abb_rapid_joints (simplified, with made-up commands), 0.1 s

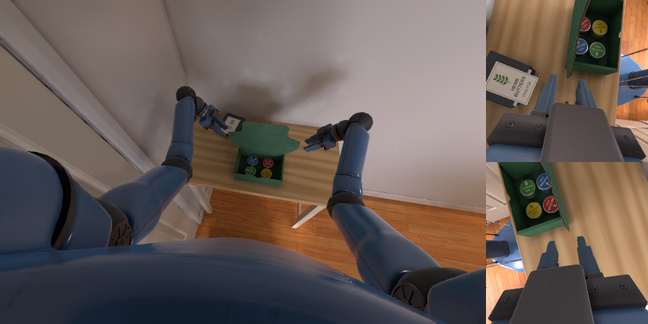R joints 10 31 72 35 -104 -85, 615 -186 184, 4 56 -83, 99 -12 -4, 34. L joints 13 34 66 37 -105 -94, 620 203 190, 0 -60 -80, -100 0 0, 34. Torso joints 817. Base. Camera 95 12 875, 48 9 -87, 19 -98 0
T_ROB_R: MoveAbsJ [10.3,30.6,71.7,35.2,-103.8,-84.7], v10, fine, tool0;
T_ROB_R: g_MoveTo 33.5;
T_ROB_L: MoveAbsJ [12.7,34.1,65.7,37.4,-105.5,-94.2], v10, fine, tool0;
T_ROB_L: g_MoveTo 33.6;
Set_torso [816.9];
Set_base [0.0,0.0,0.0];

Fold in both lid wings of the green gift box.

T_ROB_R: MoveAbsJ [9.8,33.5,66.9,36.9,-104.4,-91.1], v200, fine, tool0;
T_ROB_L: MoveAbsJ [12.7,34.1,65.8,37.4,-105.5,-94.2], v10, fine, tool0;
Set_base [-0.1,0.1,0.0];
